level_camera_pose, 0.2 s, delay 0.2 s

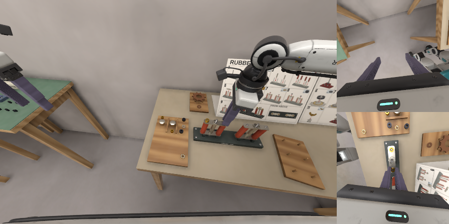R 235 363 277, 0 100 0, 36 0 93, 14. L -459 269 278, 0 100 0, 98 0 -20, 92. Base. Head -1 48. Camera 497, 0 75 67, 100 0 0
R559591319500600500536500593014 L385567319500600500598500480092 B500500500 E500500

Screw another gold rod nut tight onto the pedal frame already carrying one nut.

R559591319500600500539500592029
